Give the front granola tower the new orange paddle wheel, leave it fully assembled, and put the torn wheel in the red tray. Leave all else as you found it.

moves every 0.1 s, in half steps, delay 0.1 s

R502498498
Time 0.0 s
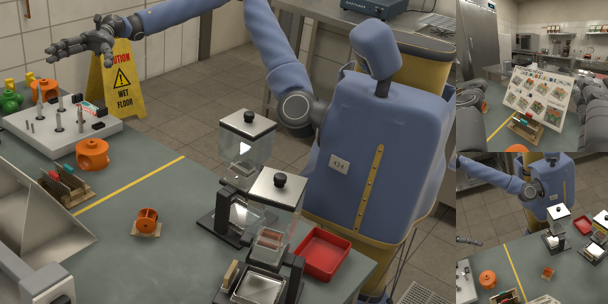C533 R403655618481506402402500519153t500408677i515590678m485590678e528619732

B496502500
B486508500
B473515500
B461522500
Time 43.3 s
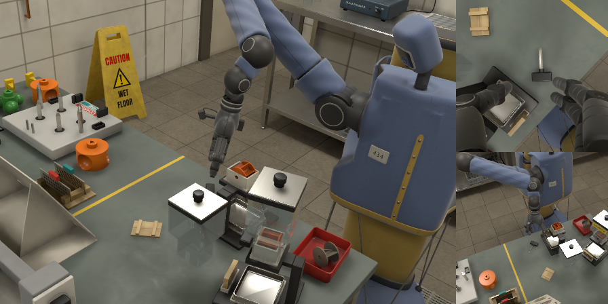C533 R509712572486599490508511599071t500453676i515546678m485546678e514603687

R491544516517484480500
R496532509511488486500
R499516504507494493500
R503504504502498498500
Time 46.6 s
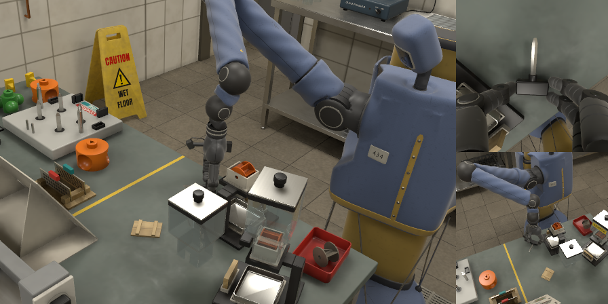C533 R508729575495600498494502600054t500462676i515538678m485538678e507609681

R513424502488478525500e530488551
R519418502489476527500
R527410501489474527500
R535404501491470526500
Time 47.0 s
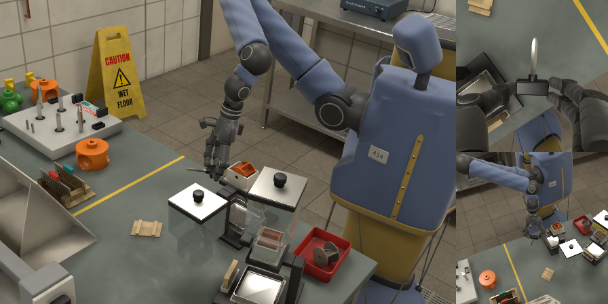C533 R510715575480597488479508597054t500462676i515538678m485538678e513606689

R547402501496468521500
R559404499501468514500
R573412496505468505500
R585424496510468498500
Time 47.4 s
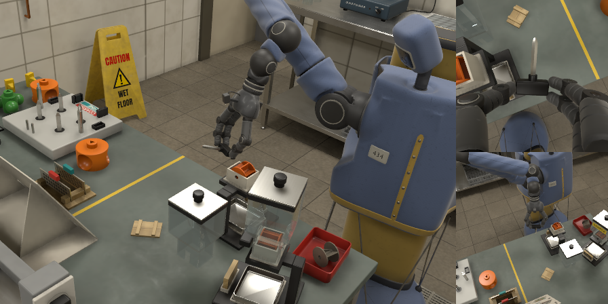C533 R522693575471594479453505588054t500462676i515538678m485538678e528596698

R592448492517470491500
R595474486521470484500
R588504479524472479500
R577524475524474479500e490474427
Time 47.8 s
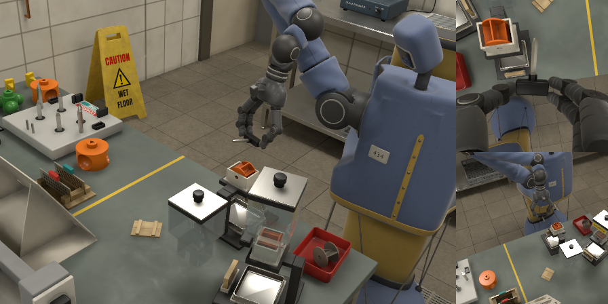C533 R542687573483598487435498576054t500462676i515538678m485538678e536586691

R555534467524478479500
R531534461523480481500
R509522464518486486500e464500419
R494508471509492492500e451520446
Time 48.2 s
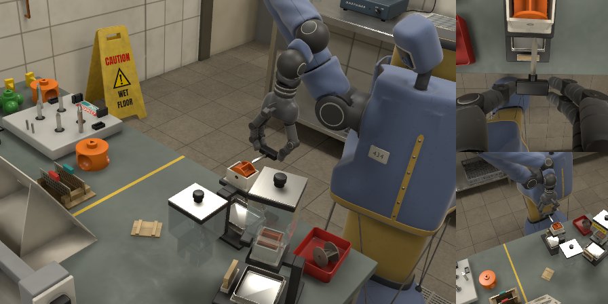C533 R549693566494600502425494566054t500462676i515538678m485538678e533581672

R491502485503498495500e463522477
Re483512495
R504496501
hold
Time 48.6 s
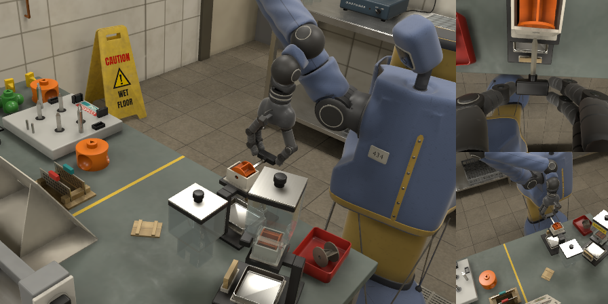C533 R548694564497600503424495565054t500462676i515538678m485538678e529583668

hold
hold
hold
R502498500
hold
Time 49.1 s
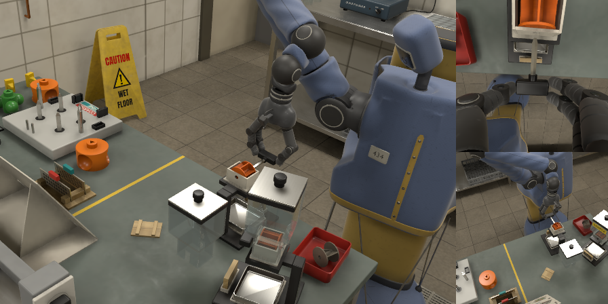C533 R548694564497600503424495565054t500462676i515538678m485538678e529583668

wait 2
R499498496500500502500e490504492
R497496493503502504500e486506480
R494496489503502504500e479512478
R493498487e479516484
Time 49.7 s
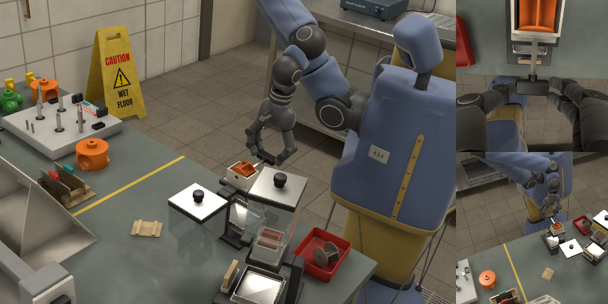C533 R547694563495600505425493565054t500462676i515538678m485538678e528583666

R492498489e484512489
R494498491
hold
R502496498
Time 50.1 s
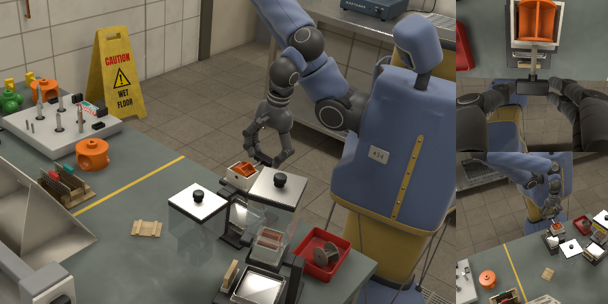C533 R545694560495600505425493565054t500462676i515538678m485538678e525585663

hold
hold
R494498491
R486498480
R481498475
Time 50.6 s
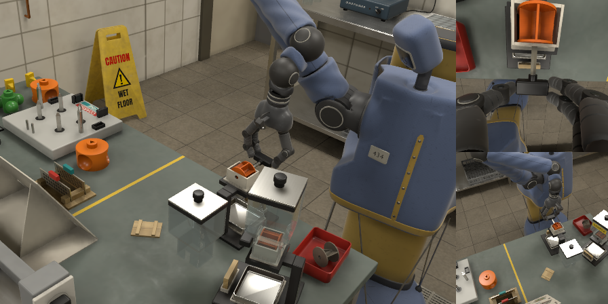C533 R543694559495600505425493565054t500462676i515538678m485538678e525584661

R481498475
R481496477
R484496479
R486496482
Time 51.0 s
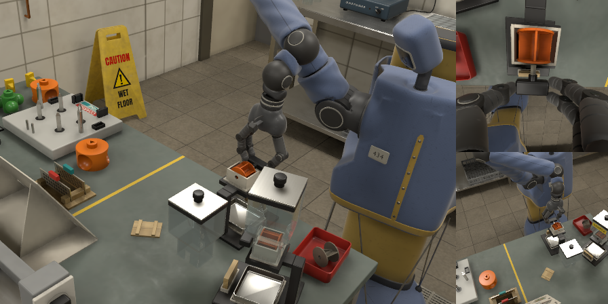C533 R539694554495600505425493565054t500462676i515538678m485538678e525584657

R491496485
R497496493
hold
R502498500
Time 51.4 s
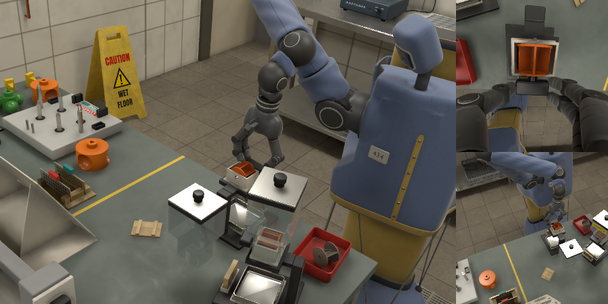C533 R537694551495600505425493565054t500462676i515538678m485538678e525583655

hold
Rt500519495i500485497m500485497
Rt500507499i500495499m500495499
Rt500499500i500501500m500501500
Rt500498500i500502500m500502500
Rt500497500i500503500m500503500
Rt500496500i500504500m500504500
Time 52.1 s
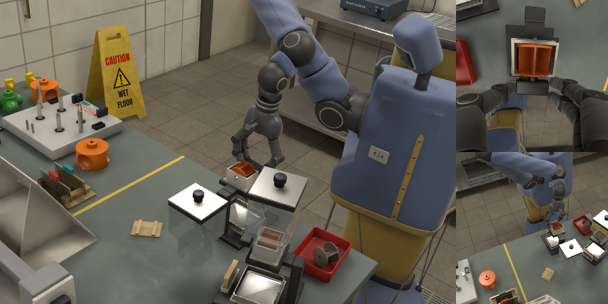C533 R537694551495600505425493565059t500459677i515540678m485540678e525583654

Rt500493500i500506500m500506500
Rt500495500
Ri500503500
hold
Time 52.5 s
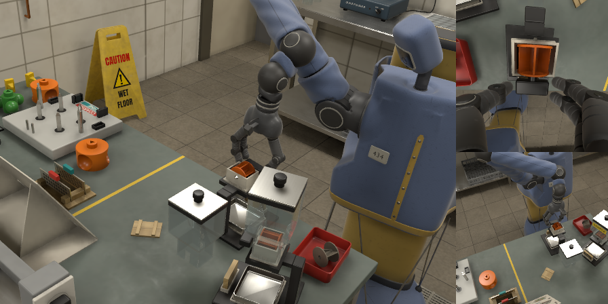C533 R537694551495600505425493565070t500453677i515546678m485546678e525583654

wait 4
R504496501
hold
hold
hold
R502476502t500491500i500508500m500508500
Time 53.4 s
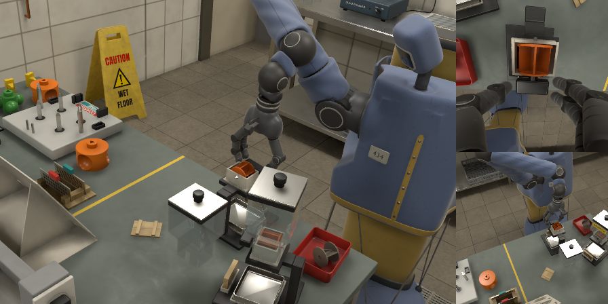C533 R537694551495600505425493565071t500453677i515546678m485546678e525583655

R502456500498500500500t500483500i500517500m500517500e509494515
R499452494489500506500t500476500i500524500m500523500e502500532
R491464485478498514500t500481500i500520500m500520500e493512548
R479472476471498518500
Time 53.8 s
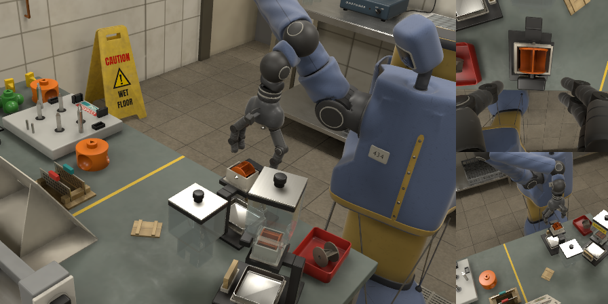C533 R535686549490599497425495566116t500430677i515568678m485568679e527583661

R468474463467498519500
R452474444469498518500t500498500
R441476428474498515500
R433480417485498509500e481508465
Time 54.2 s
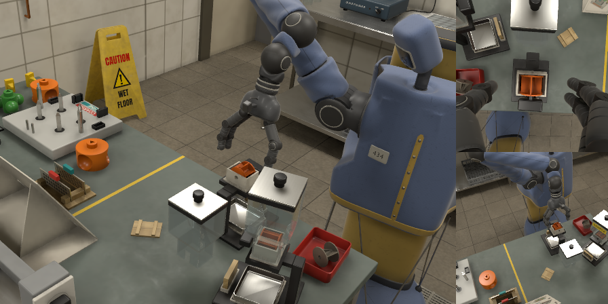C533 R525681538479595476424500565125t500426677i515573678m485573679e524586665

R428486414e484502440
R426492414500500502500e488500425
R431500418e485506423
R447510435498498502500e467524443
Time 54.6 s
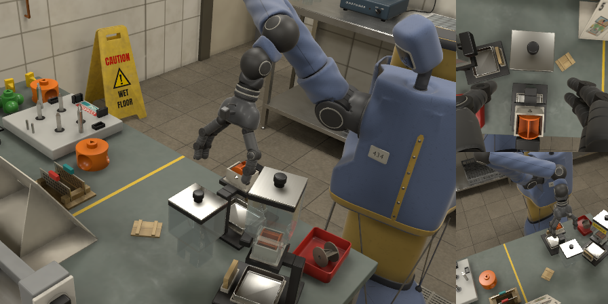C533 R510679520478594475424499565125t500425677i515573678m485573679e522586650

R463516456494498503500e453540468
R482512479e463532489
Re483516497
hold
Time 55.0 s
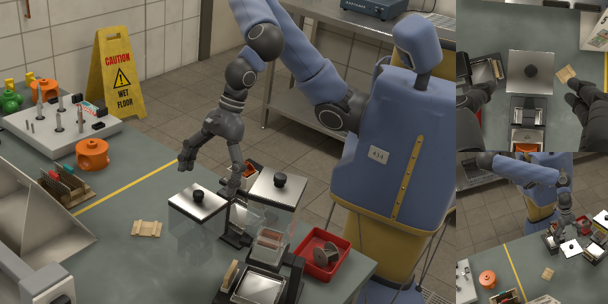C533 R504682514477594473423500564125t500425677i515573678m485573679e517590646

hold
R498520490e473526489
R492544481e453546477
R486564478e454548470
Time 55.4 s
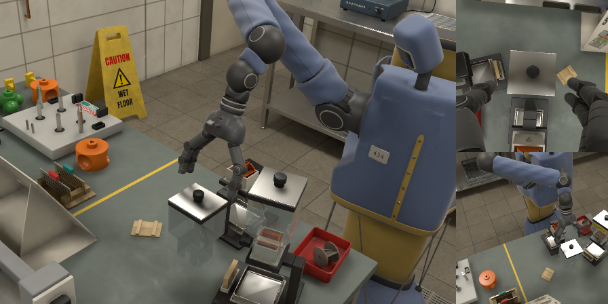C533 R504686512477594473423500564125t500425677i515573678m485573679e512595643

R486566478498500500500e464536474
R490560482e473530477
R491550485e478526480
R494538489e483522485
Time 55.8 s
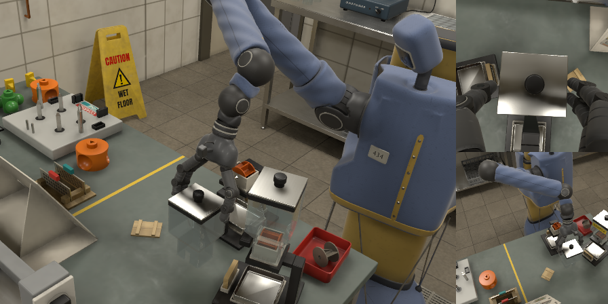C533 R500700508477593473423500564125t500425677i515573678m485573679e507600637

R497524493e488516490
R500510498e491512496
hold
hold
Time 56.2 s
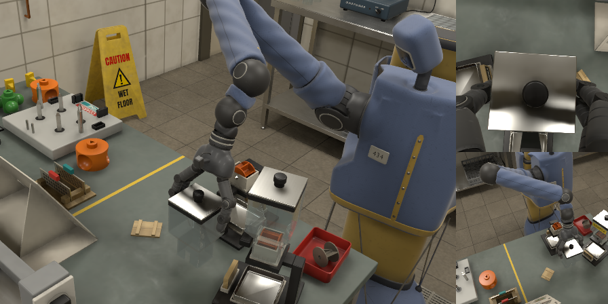C533 R499704506477593472423500564125t500425677i515573678m485573679e506602636

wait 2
Rt500506500i500496500m500497500
hold
Ri500496500m500497500
Ri500495500m500497500
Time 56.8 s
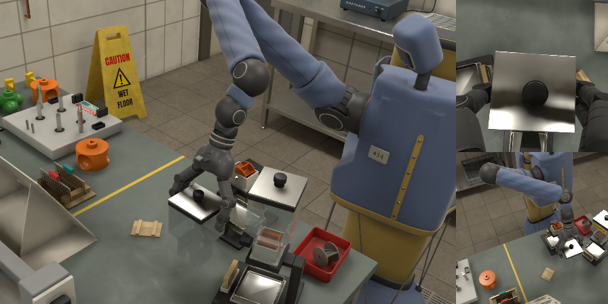C533 R499703507477593472423500564116t500431677i515568678m485570679e506602636

Rm500496500
Rt500501500i500495500
Rt500502500i500495500m500496500
Rt500503500i500501500m500496500
Rt500503500i500501500
Rt500503500m500501500
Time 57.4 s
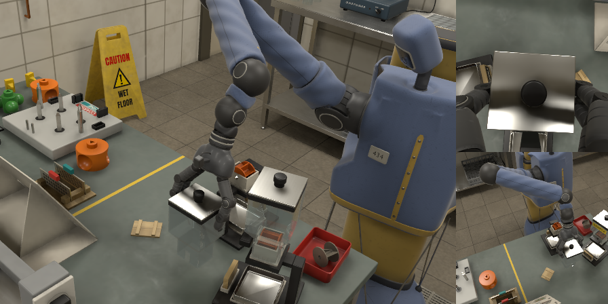C533 R499703507477593472423500564110t500434677i515566678m485565678e506602636

Rt500503500
Rt500503500
Rt500499500i500499500
Rt500504500i500494500m500495500
Rt500510501i500490501m500491501
Rt500515500i500487501m500488501
hold
Rt500515499i500487500m500488500
Rt500515500
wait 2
R502478500
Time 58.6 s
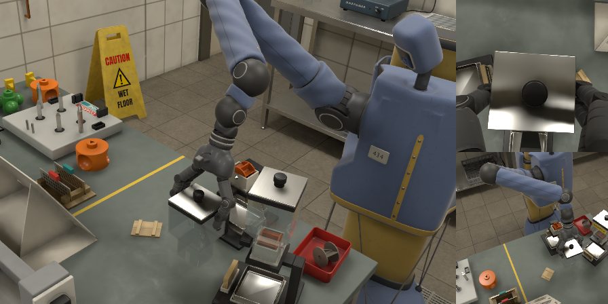C533 R499704507477593472423500564105t500437677i515564678m485564678e506602636

R504458501
R507432505
R510412508e520478519
R515396513e525472524
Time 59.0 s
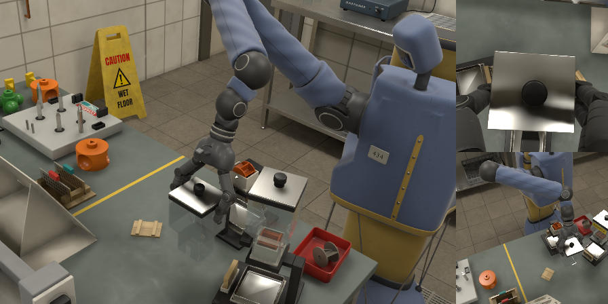C533 R500694507477593472423500564105t500437677i515564678m485564678e510598639

R520394521e530468527
R526394528e532466530
R531396533e533468532
R534400538
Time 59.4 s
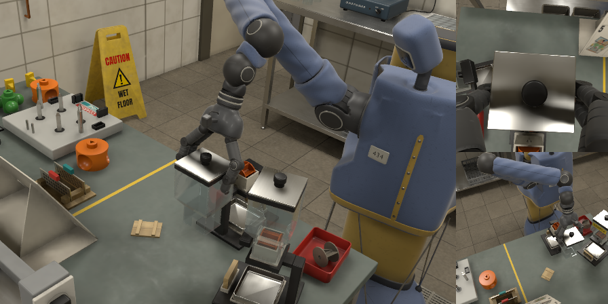C533 R504673512477593472423501564105t500437677i515564678m485564678e517590646

R539404543
R544410550
R549416556e531480545
R557430562e524488550
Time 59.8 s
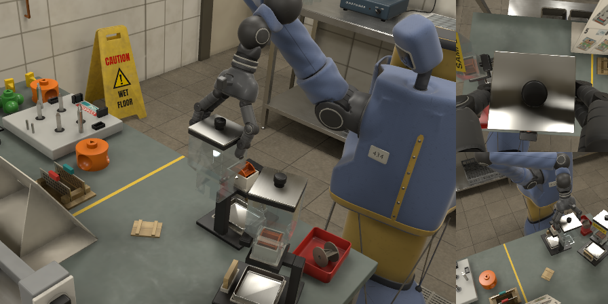C533 R512654522477593472423501564105t500437677i515564678m485564678e525584656

R562448569e526488560
R565474575e540482572
R563498573e532492571
R545518552
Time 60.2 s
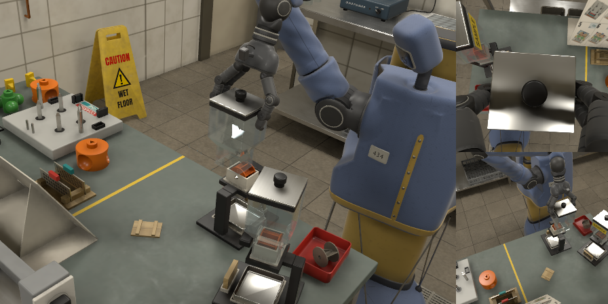C533 R523646534477593471423501564105t500437677i515564678m485564678e530582667

R524526528
R510520508
hold
hold
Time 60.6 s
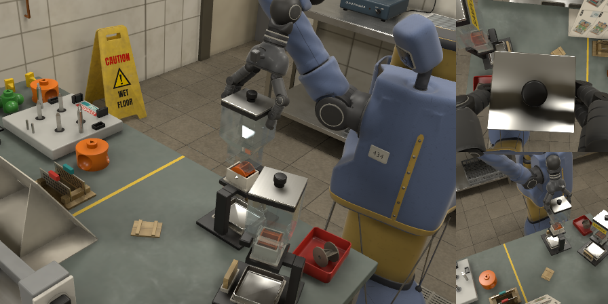C533 R529651542477593472423501564105t500437677i515564678m485564678e531583673

hold
hold
hold
R502508502
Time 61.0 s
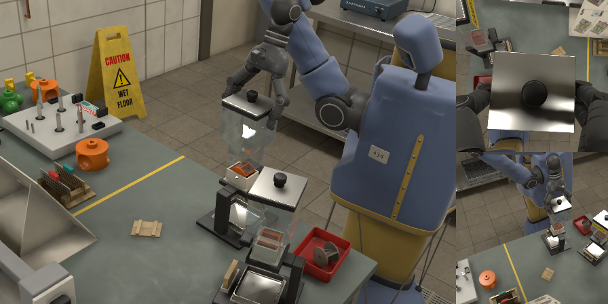C533 R529650542477593472423501564105t500437677i515564678m485564678e531583673

R502518502
R502522502
R502518502
R504516501
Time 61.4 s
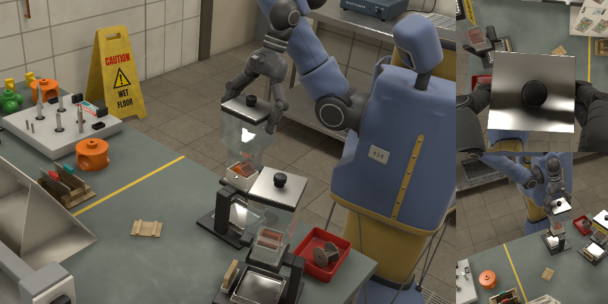C533 R529655542477593472423500564105t500437677i515564678m485564678e529584673

R504514501
R502516502
R502520502
R504522501
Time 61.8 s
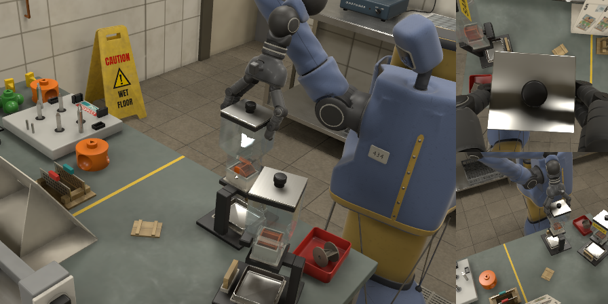C533 R529659542477593472423500564105t500437677i515564678m485564678e527586673

R504522501
R504518501
R502514502e482516499
hold
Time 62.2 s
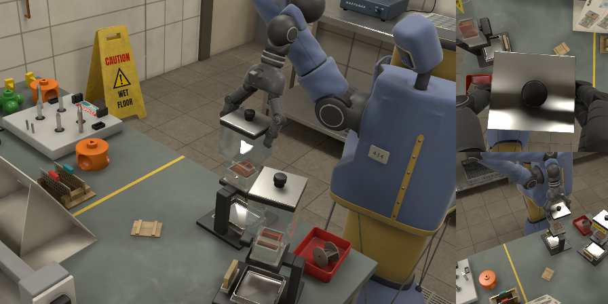C533 R529664542477593472423500564105t500437677i515564678m485564678e526587673

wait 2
R504498499t500512500i500491500m500492500
Rt500504500i500497500m500497500
R504496501t500499500i500501500m500501500
R504490501t500498500i500502500m500502500
